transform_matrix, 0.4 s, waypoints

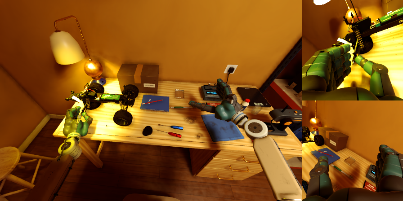R 627 -262 222, 87 48 -13, 49 -82 28, 156, tips 0 -96 181, 43 93 184, 14 93 184, -14 93 184, -43 93 184. L 541 493 76, 91 37 -21, 24 -85 -47, 14, tips 0 22 180, 43 -17 182, 14 -17 182, -14 -17 182, -43 -17 182. Camera 101 7 695, 70 6 -71, 8 -100 0
right matrix: -0.022 0.494 0.869 0.627 0.304 -0.825 0.477 -0.262 0.952 0.275 -0.132 0.222; gripper: 0.156; thumb: 0.000 -0.096 0.181; index: 0.043 0.093 0.184; middle: 0.014 0.093 0.184; ring: -0.014 0.093 0.184; little: -0.043 0.093 0.184
left matrix: 0.349 0.242 0.905 0.541 -0.376 -0.849 0.372 0.493 0.858 -0.470 -0.205 0.076; gripper: 0.014; thumb: 0.000 0.022 0.180; index: 0.043 -0.017 0.182; middle: 0.014 -0.017 0.182; ring: -0.014 -0.017 0.182; little: -0.043 -0.017 0.182

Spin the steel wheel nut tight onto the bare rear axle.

right matrix: -0.023 0.494 0.869 0.627 0.304 -0.825 0.477 -0.262 0.952 0.276 -0.131 0.222
left matrix: 0.351 0.242 0.904 0.542 -0.375 -0.849 0.373 0.494 0.858 -0.470 -0.207 0.070; thumb: 0.000 0.023 0.180
